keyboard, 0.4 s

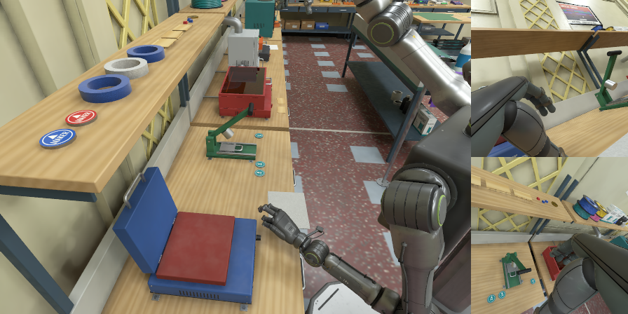R 208 166 1091, 0 100 0, -62 0 78, 114, tips 18 -13 147, 25 124 148, 5 125 149, -15 125 145, -33 123 122. L 127 885 746, -56 49 67, 48 85 -21, 74, tips 18 5 149, 28 -85 149, 7 -89 149, -12 -48 78, -26 -47 71. Camera 969, 0 61 79, 100 0 0

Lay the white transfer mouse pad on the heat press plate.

L> d49 f2 s18 i6 e7 j7 x8 thumb 0 -8 -1 index 1 -1 1 ring 0 1 0
